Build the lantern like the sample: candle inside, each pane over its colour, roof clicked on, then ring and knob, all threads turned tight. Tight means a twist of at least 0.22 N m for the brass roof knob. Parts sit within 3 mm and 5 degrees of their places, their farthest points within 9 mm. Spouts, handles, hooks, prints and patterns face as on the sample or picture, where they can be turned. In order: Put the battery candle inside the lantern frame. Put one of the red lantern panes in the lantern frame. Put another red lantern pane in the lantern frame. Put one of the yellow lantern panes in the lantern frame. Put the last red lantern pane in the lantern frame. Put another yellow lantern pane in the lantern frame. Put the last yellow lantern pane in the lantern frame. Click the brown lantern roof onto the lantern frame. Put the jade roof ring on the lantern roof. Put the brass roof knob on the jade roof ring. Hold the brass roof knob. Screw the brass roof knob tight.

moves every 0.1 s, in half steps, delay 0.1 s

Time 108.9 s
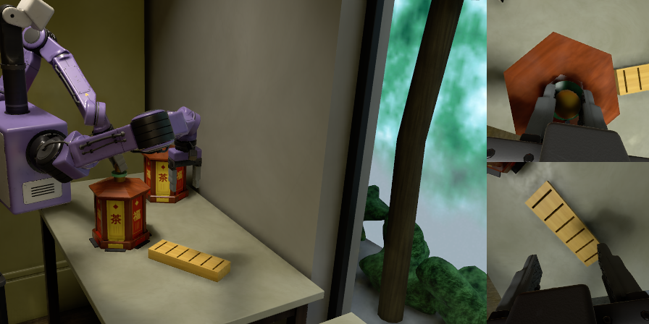C519 R458659638500600501585500552070e446589556 L400657671530592526566500425030e329557696

hold
L499504502499500502515
L499502502
L497502500492494506500
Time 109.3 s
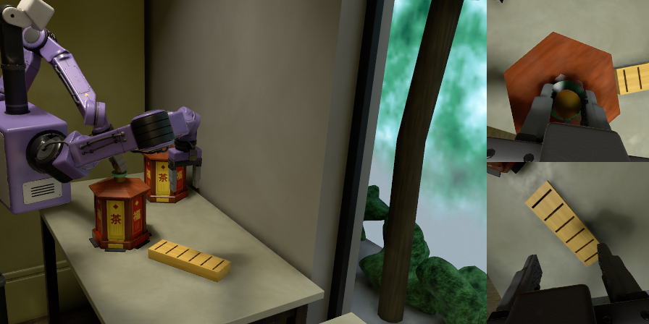C519 R458659638500600501585500552070e446589556 L400658671530592526566500425045e329557696

L498500499484486510500
L497502497476478516500e509524539
L497504497472474521500
L497504497470472524500
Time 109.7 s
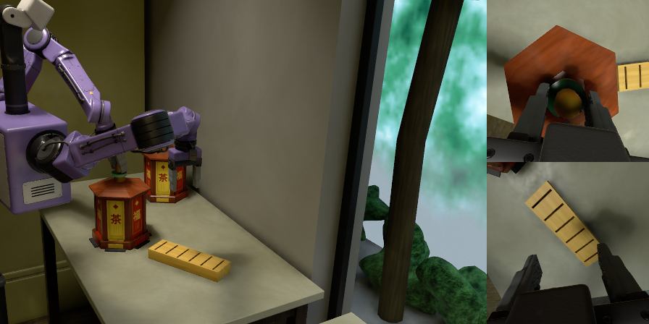C519 R458659638500600501585500552070e446589556 L400658671523595520571498430045e330558699

L497504497471470525500
L495504496470468527500
L495502496473464527500
L495502496479442519500e513510503
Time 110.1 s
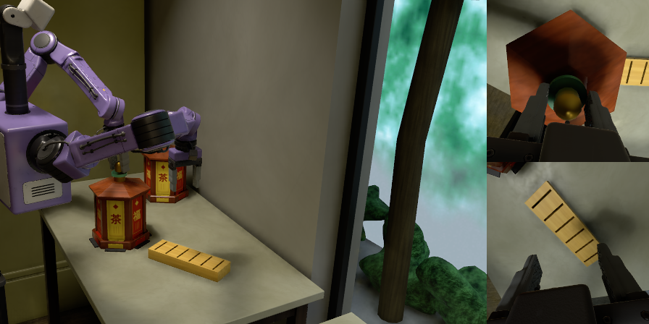C519 R458659638500600501585500552070e446589556 L399658670507600506583498444045e332563705

L498500499490416510500
L500500497496396505500e499472455
L501498498500392500500
L500498497500420500500
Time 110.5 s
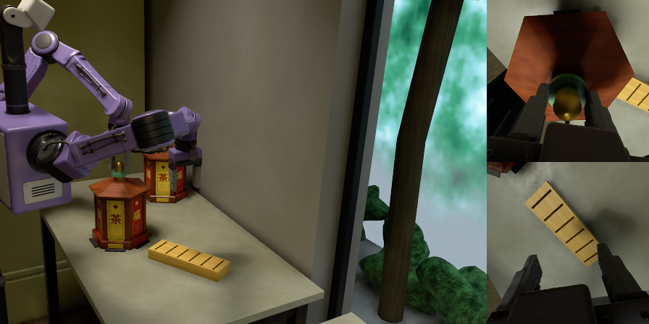C519 R458659638500600501585500552070e446589556 L399659670499600500599501486045e334562702

hold
hold
L500500503500498500481
hold
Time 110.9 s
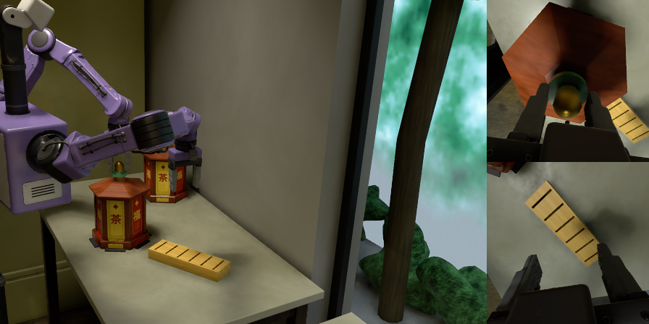C519 R458659638500600501585500552070e446589556 L399658670500600500599500513045e333559697

hold
L500500500
hold
L500500500500500500495
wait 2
L500500500500544500500e501514530
L500500500498590499500
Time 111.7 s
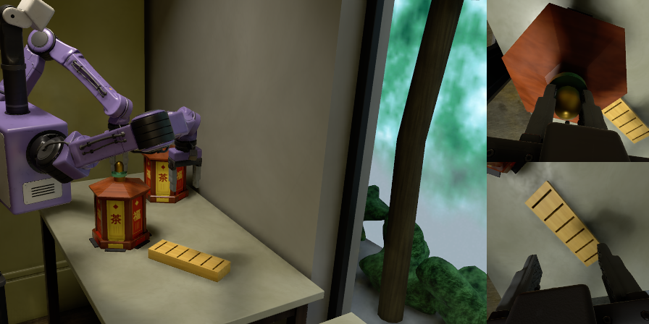C519 R458659638500600501585500552070e446589556 L399658670499600500599501513030e333559697

L500500500498630499500e507546573
L500500500498642499500
L500500500498646499500e507560573
L500500500498646499500
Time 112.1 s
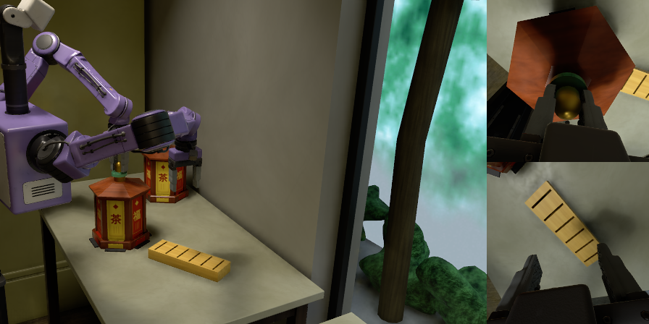C519 R458659638500600501585500552070e446589556 L399658670499600500594501466030e334565706

L499500502498646499500e508566566
L499500502498644499500
L499500502498644499500e508566553
L499500502498646499500
